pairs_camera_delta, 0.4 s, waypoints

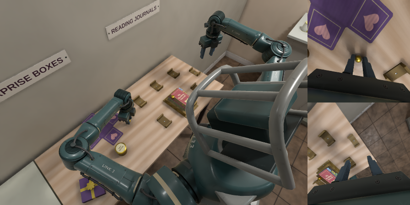R 303 -274 970, 3 57 82, 92 -34 20, 51. L -136 94 920, 1 57 82, 22 -80 55, 23. Base. Camera 822, -1 -57 -82

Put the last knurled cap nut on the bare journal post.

R: position x=+0 y=+0 z=+0 | L: position x=+0 y=-4 z=-6 rotation rx=+0.0 ry=-0.3 rz=-0.4 grip=-14
